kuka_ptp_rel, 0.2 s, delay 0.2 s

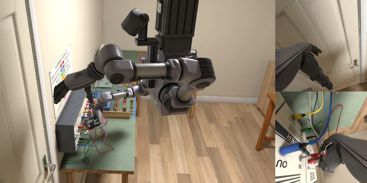R joints -15 39 110 84 -56 159, 444 -288 1035, 81 58 -7, -36 41 -84, 0, tips 13 37 108, 21 51 109, 5 45 63, -12 43 56, -28 40 50. L joints 0 138 86 -22 50 164, 503 367 1621, 13 -18 -98, -98 15 -16, 96, tips 15 12 123, 26 -105 124, 5 -106 125, -16 -106 122, -40 -102 103. Torso joints 655. Base. Camera 502 1241 2103, -23 -86 -47, -97 24 4

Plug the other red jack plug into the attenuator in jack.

R: PTP_REL {A1 0.73, A2 2.18, A3 -1.81, A4 3.10, A5 -1.01, A6 -3.89}
R: SET_index({index_x 0.0, index_y -0.9, index_z -0.2})
L: PTP_REL {A1 -0.05, A2 0.05, A3 -0.06, A4 0.10, A5 -0.03, A6 -0.06}
